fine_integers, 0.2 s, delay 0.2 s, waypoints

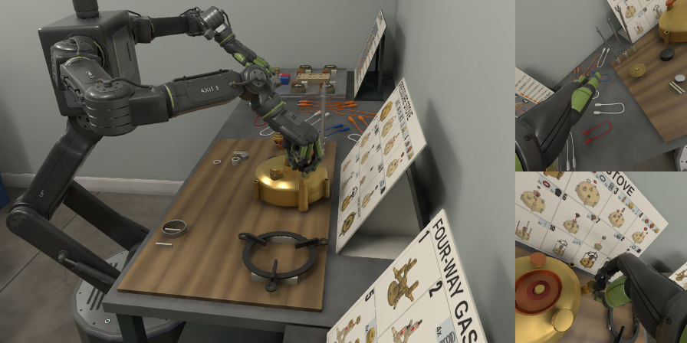R 577 -389 135, 1 0 -100, 93 -36 1, 17, tips 14 30 124, 24 63 126, 5 62 125, -10 43 56, -22 42 51. L 439 139 185, -4 1 -100, -98 19 5, 29, tips 55 -104 74, 27 -143 97, 5 -153 102, -17 -145 97, -40 -123 85. Base. Camera 492 -1297 601, -2 89 -46, 100 -1 -5
57740,-38943,13532,25892,17667,123,1749,1414,2995,12416,2362,6304,12567,530,6183,12506,-1035,4323,5600,-2204,4191,5111,43916,13873,18504,19740,-24050,-539,2945,5530,-10377,7433,2663,-14316,9710,469,-15328,10155,-1731,-14468,9742,-4008,-12257,8465,0,0,0

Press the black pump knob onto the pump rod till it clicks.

57696,-38975,13303,25879,17811,17,3814,1515,2077,12427,2353,7392,12568,633,7307,12506,-1028,4058,6274,-2085,3934,5662,43964,13802,18484,19670,-24126,-502,2905,5500,-10421,7436,2672,-14326,9719,470,-15330,10151,-1730,-14593,9631,-4014,-12256,8463,-6,-3,-9
